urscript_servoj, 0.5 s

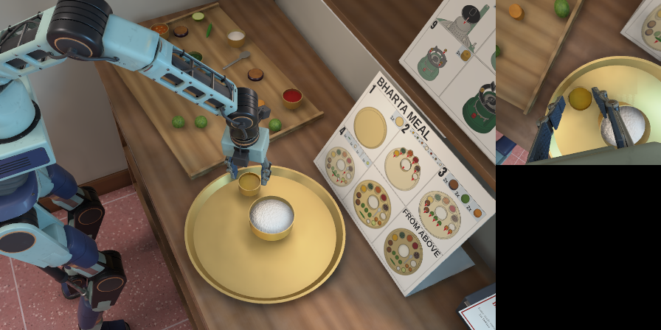R joints 50 51 23 91 -13 41 -75, 516 -266 61, 11 12 -99, 77 -64 0, 65. Torso joints 407. Base. Camera 181 -1020 1151, 25 56 -79, 91 -41 -1
servoj([0.8653, 0.8815, 0.4071, 1.5845, -0.2265, 0.7118, -1.3035])
rq_move(135)
set_torso([0.407])
set_base([0.000, 0.000, 0.0000])

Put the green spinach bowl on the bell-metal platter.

servoj([0.6777, 0.7486, 0.3682, 1.7590, -0.1968, 0.6242, -1.0400])
set_base([0.000, 0.000, 0.0003])
